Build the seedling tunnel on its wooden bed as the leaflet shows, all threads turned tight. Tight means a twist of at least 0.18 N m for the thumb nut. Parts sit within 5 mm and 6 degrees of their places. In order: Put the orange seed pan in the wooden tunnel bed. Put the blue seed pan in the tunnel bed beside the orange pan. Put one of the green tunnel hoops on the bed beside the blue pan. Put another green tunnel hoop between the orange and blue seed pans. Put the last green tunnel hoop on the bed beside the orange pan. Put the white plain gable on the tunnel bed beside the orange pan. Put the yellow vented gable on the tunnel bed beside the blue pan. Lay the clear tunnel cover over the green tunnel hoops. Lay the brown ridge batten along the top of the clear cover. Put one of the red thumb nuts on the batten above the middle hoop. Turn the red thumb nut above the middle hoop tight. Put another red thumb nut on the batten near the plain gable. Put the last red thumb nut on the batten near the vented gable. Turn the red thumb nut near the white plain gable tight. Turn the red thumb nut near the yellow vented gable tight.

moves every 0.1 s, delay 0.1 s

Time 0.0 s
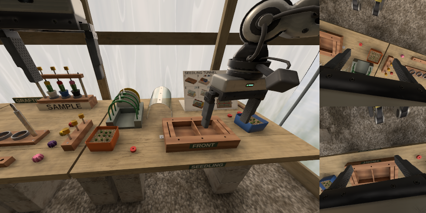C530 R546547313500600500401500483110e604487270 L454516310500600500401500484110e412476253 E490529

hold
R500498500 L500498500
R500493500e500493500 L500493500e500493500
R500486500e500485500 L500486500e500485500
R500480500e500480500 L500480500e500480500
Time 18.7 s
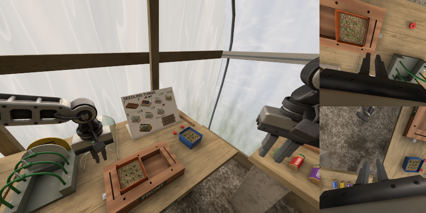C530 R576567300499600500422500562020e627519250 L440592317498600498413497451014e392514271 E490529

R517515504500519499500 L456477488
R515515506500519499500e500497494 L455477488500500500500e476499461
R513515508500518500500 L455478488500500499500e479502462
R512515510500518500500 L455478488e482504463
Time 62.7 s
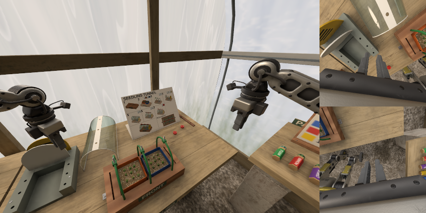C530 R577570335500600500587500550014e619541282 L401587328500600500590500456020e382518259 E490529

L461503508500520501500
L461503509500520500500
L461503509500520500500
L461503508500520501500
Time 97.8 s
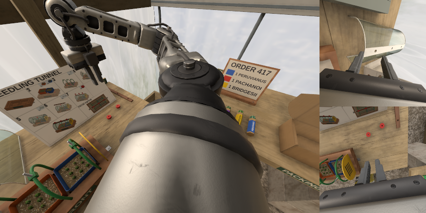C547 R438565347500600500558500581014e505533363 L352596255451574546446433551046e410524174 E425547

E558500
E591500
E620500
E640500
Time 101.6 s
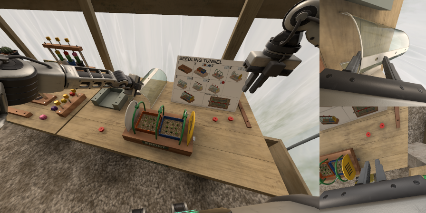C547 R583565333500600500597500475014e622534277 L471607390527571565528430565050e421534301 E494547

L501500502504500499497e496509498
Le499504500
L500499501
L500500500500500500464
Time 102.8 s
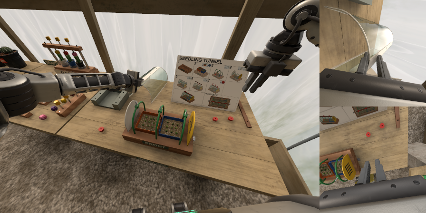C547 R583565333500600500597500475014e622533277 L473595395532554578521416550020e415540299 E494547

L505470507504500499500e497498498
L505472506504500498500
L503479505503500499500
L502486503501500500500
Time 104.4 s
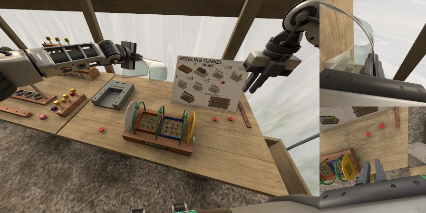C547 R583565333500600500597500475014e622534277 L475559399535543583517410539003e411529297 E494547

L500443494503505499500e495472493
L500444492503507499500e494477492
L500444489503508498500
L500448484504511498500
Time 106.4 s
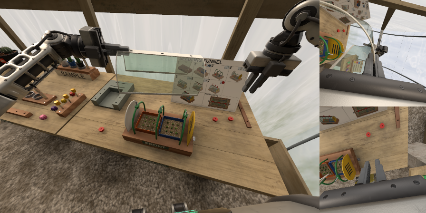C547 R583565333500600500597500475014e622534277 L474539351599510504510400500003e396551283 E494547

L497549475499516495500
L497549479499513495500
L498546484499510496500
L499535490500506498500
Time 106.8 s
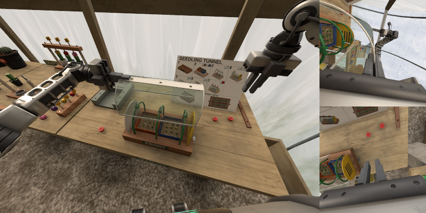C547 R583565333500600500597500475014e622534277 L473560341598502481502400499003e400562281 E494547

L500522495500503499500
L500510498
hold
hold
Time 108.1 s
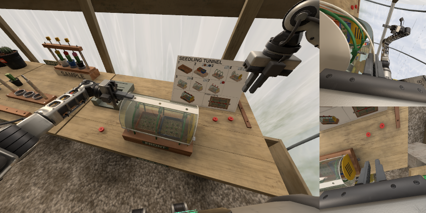C547 R583565333500600500597500475014e622534277 L473579338597503475503400500003e405568282 E494547

L500510500
L500511499
L500511499
L500508500
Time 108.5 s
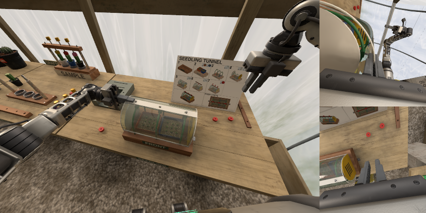C547 R583565333500600500597500475014e622534277 L473584338597503475503400499003e406569282 E494547

hold
hold
hold
L500499500500500500511
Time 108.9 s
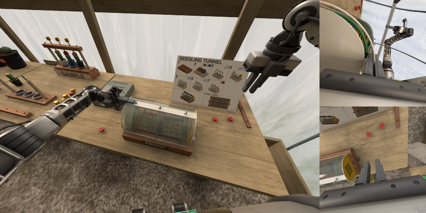C547 R583565333500600500597500475014e622534277 L473586338597503475503400499003e407570282 E494547

hold
hold
hold
R502502501 L498502500
R506507503501500500500 L494502501
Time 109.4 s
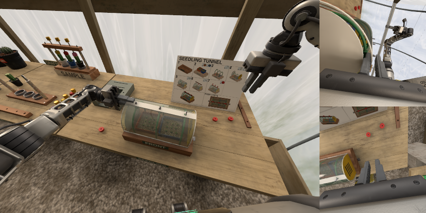C547 R583565333500600500597500475014e622534277 L473585338597503475503400499013e407570282 E494547

R513515507502500499500 L490502502
R521523511504499499500 L487502503
R526530514505499499522 L486500504
R530534516506499498500 L488499504
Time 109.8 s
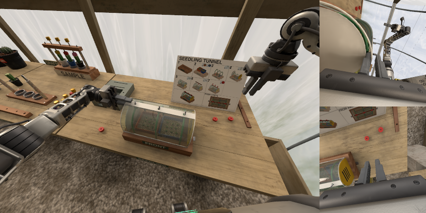C547 R589571336501600503597500475014e624535274 L469586339597503475503400500014e407569282 E494547

R532535517507499498500 L491501503
R532535517507499498500 L495506501
R532535516506500498500 L496508500
R532536516506500499500 L493509501
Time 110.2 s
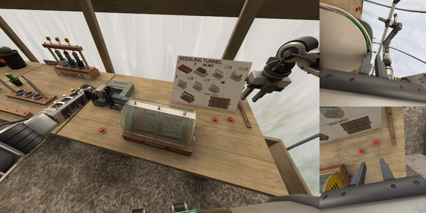C547 R602587343503599513597500477036e625536269 L465586340597503475503400499013e408568284 E494547

R531536517507499499500 L487509503
R531535518507499498500 L478509505
R530535518506499498500 L474508504499499505500
R530535517506499498500 L484497499502500507500
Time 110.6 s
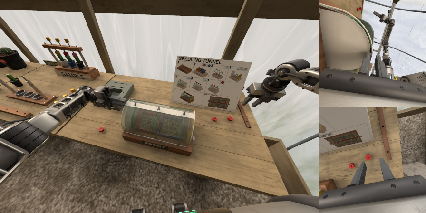C548 R618604351505597523597500478036e625540269 L459589341597503475503400500014e409567285 E494547

R531534516507499498500 L487494493503500511500
R528532515507499499500e495508510 L482493490504500515500
R521525513505500499500e494508510 L477492488504500517500
R515516509504500499500 L476491488505500518500
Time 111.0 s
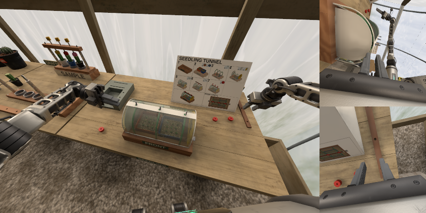C547 R629617357506595530598500479036e623543272 L453586339595518475518402496014e401563281 E494547

R508510504 L477492488505500518500
L477492488504500518500
L476491488504501518500
L475490488505501518500
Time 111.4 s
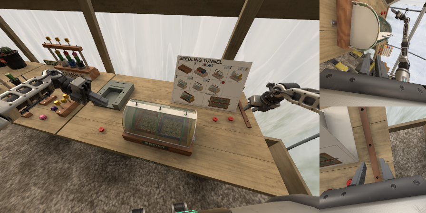C547 R634622360507594534598500479036e622546274 L443583333586545478544411490014e389555274 E494547

L475490488505500518500
L475490489505500517500
L475491489504500517500
R500500501 L474491489504500518500
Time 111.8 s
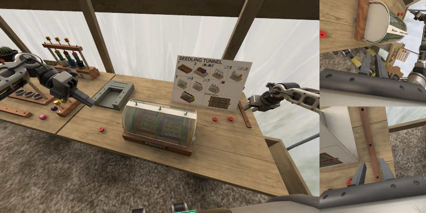C547 R634622360507594534598500479036e622546274 L432579328571568482566427483014e382547267 E494547

L474490488504501518500
L474489488505501518500
L474489489505500518500
L474489489504500518500
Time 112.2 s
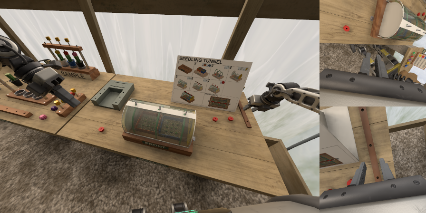C547 R634622360507594534598500479036e622546274 L419574323547588488585452478014e377539260 E494547

L474489489504500518500
L474488489504500518500
L474488489505500517500
L474488489505500517500
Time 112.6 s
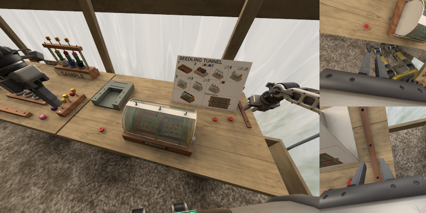C547 R634622360507594534598500479036e622546274 L409569318524597493594475476014e375536256 E494547

L478490491503500515500
L484492493502500511500
L491496496501500506500
hold
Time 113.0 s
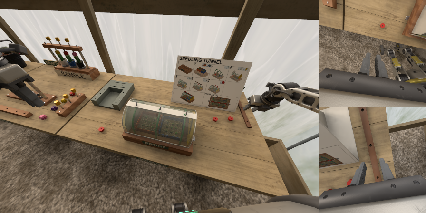C547 R634622360507594534598500479036e622546274 L400565314503600499597497475014e374533251 E494547

hold
hold
hold
hold
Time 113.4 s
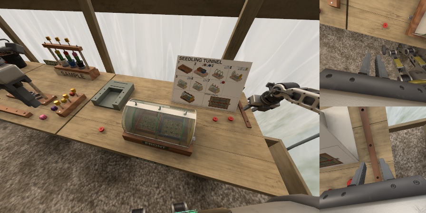C547 R634622360507594534598500479036e622546274 L399564314501600499597499475014e374533251 E494547

R500507499
R500515498
R500519498
R500520499
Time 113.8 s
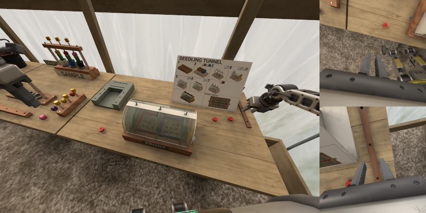C547 R634625359507594534598500479036e621547274 L399564314501600499597499475014e374533251 E494547

R500518499
R500515499
R500508500
hold
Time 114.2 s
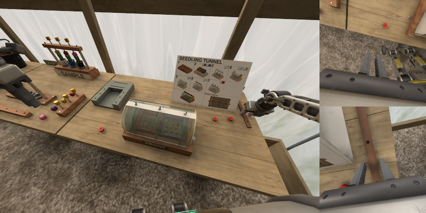C547 R634633359507594534598500479036e620550276 L399564314501600499597499475014e374533251 E494547

hold
R500500500500500500464
hold
hold
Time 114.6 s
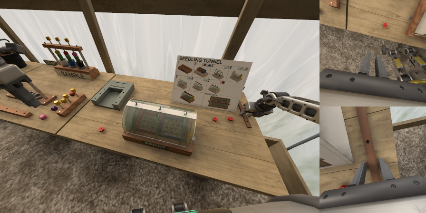C547 R634633359507594534598500479021e619551276 L399564314501600499597499475014e374533251 E494547

hold
hold
hold
hold
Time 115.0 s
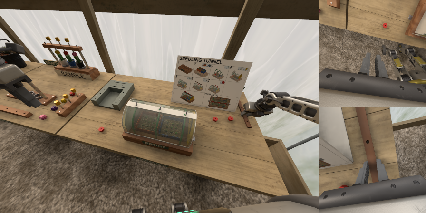C547 R634633359507594534598500479021e619551276 L399564314501600499597499475014e374533251 E494547

hold
hold
hold
R500492500
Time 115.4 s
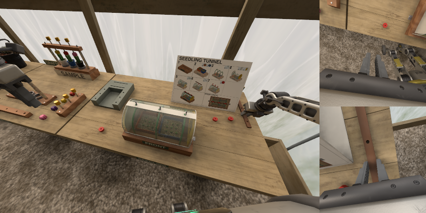C547 R634633359507594534598500479021e619551276 L399564314501600499597499475014e374533251 E494547

R500482500
R500467500
R499455500
R499448500
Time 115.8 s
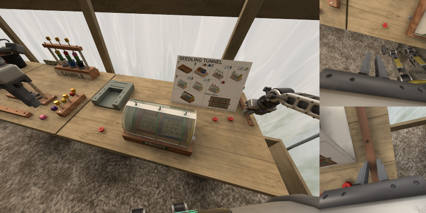C547 R634626359507594534598500479021e621547274 L399564314501600499597499475014e374533251 E494547

R499445500500499500500
R498444499
R497445499499499501500
R495445499500498501500
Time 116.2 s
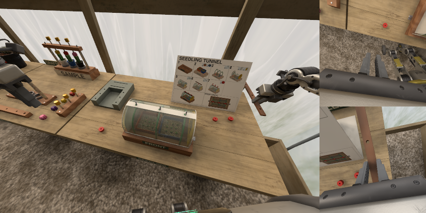C547 R633602359507594534598500480021e625539269 L399564314501600499597499475014e374533251 E494547

R493445499500497500500
R491445498500497500500
R488446497500496500500
R484448496500494500500
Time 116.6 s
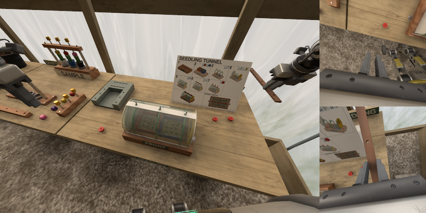C547 R630578358505594534599500484021e626535268 L399564314501600499597499475014e374533251 E494547

R479449495500492500500
R473452493500490500500
R468456491500489500500e497490507 Le499500500
R462462489500486500500e497490507
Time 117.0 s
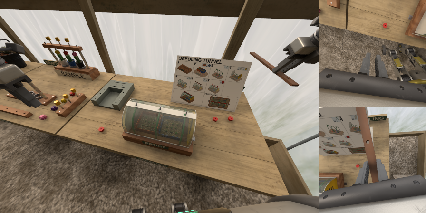C547 R621555355502594535600500495021e625532270 L399564314501600499597499475014e374533251 E494547

R456468488499484500500
R451477487499483500500
R448483486500481501500
R448491485500481501500
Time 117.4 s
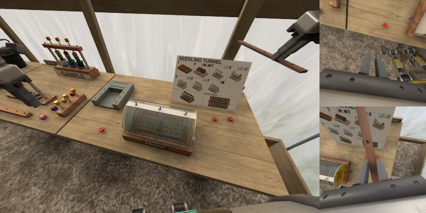C547 R603541350495594534598499518021e624529274 L399565314501600499597499475014e374533251 E494547

R448496484500481501500
R447502484500481500500
R447505484500481500500
R447509485499481501500
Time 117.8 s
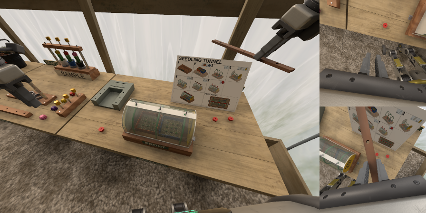C547 R577539342484594530588499548021e621529279 L399565314501600499597499475014e374533251 E494547

R447512485499480501500e492499513
R447515484500480501500e491501514 Le500497500
R448517483500481501500
R449520484500482500500
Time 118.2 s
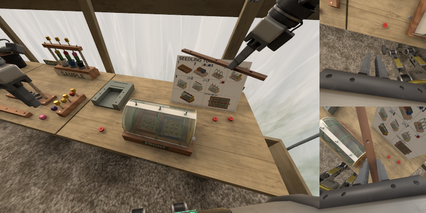C547 R554545335476594524570500572021e617530286 L399564314501600499597499475014e373532251 E494547

R450522485500482500500
R452525485500482501500
R453527485500483501500
R455530486500484500500
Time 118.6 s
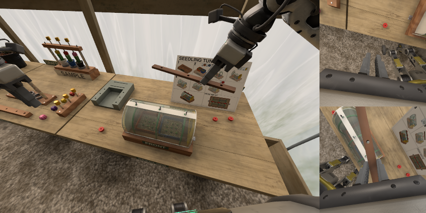C547 R533555329470594516548500588021e608534295 L399564314501600499597499475014e374532251 E494547

R458533487500484500500
R466537489500487500500
R475538491500491501500
R486531495500495501500
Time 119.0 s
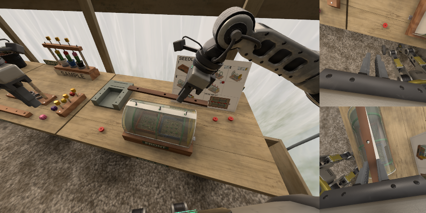C547 R516570323468594509528500596021e600542302 L399564314501600499597499475014e374532251 E494547

R495521498
R499510500500499500500
hold
R500500500
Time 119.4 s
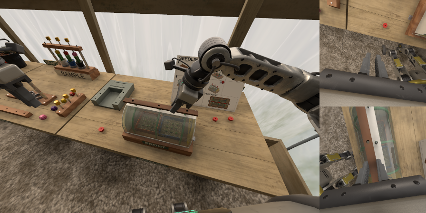C547 R513578322467594508525500597021e599544302 L399564314501600499597499475014e373532251 E494547

hold
R501500501
R502502504
R502504507
R503506510501500500500e501499499
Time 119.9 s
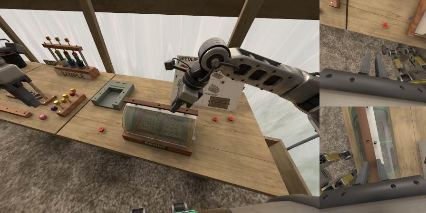C547 R514579323467594508524500597021e600545301 L399564314501600499597499475014e373532251 E494547

R504507511e503499498
R503507508
R501507503
R500509501
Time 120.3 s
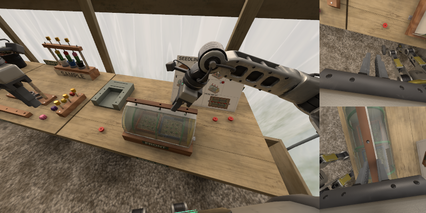C547 R515582327467594509524500597021e600545301 L399564314501600499597499475014e373532251 E494547

R500510500
R500511500
R500511500
R500507500
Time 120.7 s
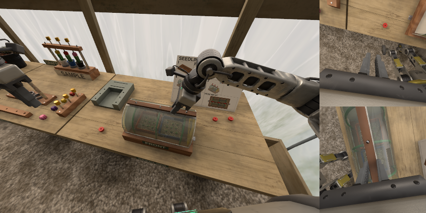C547 R515586327467594509524499597021e601547300 L399564314501600499597499475014e373532251 E494547

hold
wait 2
R500500500500500499511
hold
hold
